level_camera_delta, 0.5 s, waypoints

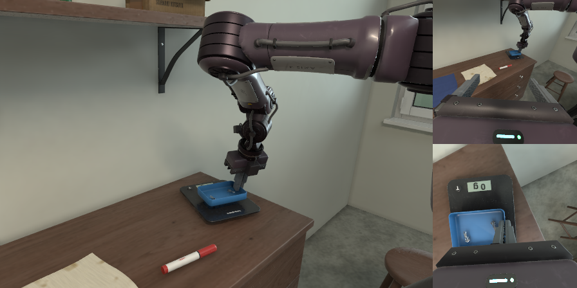R 86 416 871, -14 95 28, 89 0 46, 2. L 30 170 143, -15 32 94, 99 5 15, 110. Camera 1290, 2 32 95, 100 -5 0

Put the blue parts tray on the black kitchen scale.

R499500499500500500498 L500500500500500500500
